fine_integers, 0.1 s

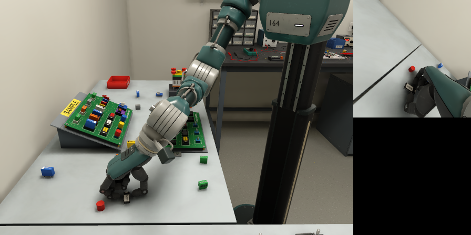R 643 -32 -1, 0 0 -100, 87 -49 0, 15, tips 17 25 106, 17 68 107, 6 43 74, -10 40 66, -22 39 60. Base. Camera 876 419 456, -59 -68 -44, -76 65 1
64303,-3208,-97,27134,15791,-24,1540,1732,2536,10595,1731,6815,10747,599,4338,7427,-999,4008,6599,-2162,3944,5976,0,0,0

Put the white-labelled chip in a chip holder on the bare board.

64189,-3233,-69,27133,15792,-23,1544,1728,2495,10589,1734,6881,10722,578,4337,7443,-986,3962,6539,-2130,3916,5900,2,3,-4
